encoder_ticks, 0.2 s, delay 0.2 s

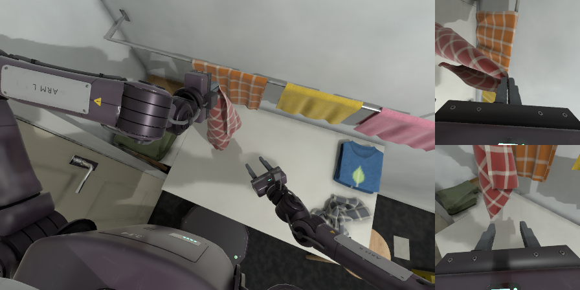R joints 62 79 -124 126 24 -9 53, 400 -158 257, 66 57 -49, 66 -75 0, 48. L joints 121 23 -99 120 -75 -27 93, 520 3 533, 78 -15 -61, 62 -1 78, 2. Torso joints 932. Base. Camera 218 -125 988, 29 16 -94, 24 -97 -9
2758,2944,633,3486,2326,1941,2652,48,3420,2315,918,3418,1193,1745,3105,2,932,0,0,2048

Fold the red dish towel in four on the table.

2681,2841,647,3519,2537,1782,2586,48,3420,2315,918,3418,1193,1745,3105,4,932,0,0,2048
